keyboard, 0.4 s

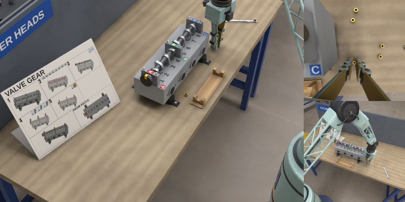R 300 1412 1644, 0 100 0, 68 0 73, 12. Camera 1438, 0 74 67, 100 0 0

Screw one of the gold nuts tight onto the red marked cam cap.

> a1 r20 s1 x11
